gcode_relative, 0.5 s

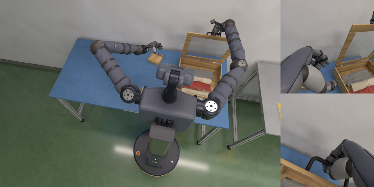R 767 -245 1327, 0 20 -98, 100 -2 0, 0, tips 13 43 123, 17 51 125, 4 49 124, -12 47 122, -31 51 110. L 563 126 1276, 11 -69 -72, -98 2 -18, 44, tips 15 -17 125, 21 -76 125, 4 -76 125, -13 -77 122, -28 -79 109. Base. Camera -378 23 2341, 45 14 -88, 23 -97 -4

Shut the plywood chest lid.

T1 G91 G1 X0.7 Y0.3 Z0.0
T1 M100 (little) 4.3 -1.8 -1.3
T2 G91 G1 X0.0 Y0.0 Z0.0 A0.0 B0.0 C0.0 S44.5
M100 (base) -0.6 0.0 0.0
